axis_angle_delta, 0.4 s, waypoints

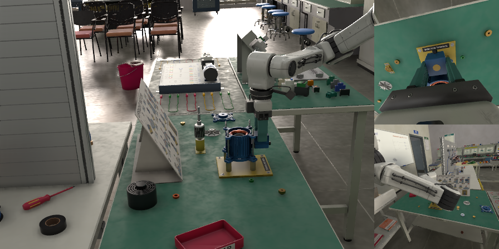R 684 -129 849, 0 0 -100, 1 100 0, 44. Base. Camera 917 1109 1369, 0 -93 -36, -100 2 -5

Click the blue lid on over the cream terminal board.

position: 0.0 0.0 0.2; rotation: 0.27 0.74 -0.61 0.1; gripper: 5.5
base: 0.0 0.0 0.0
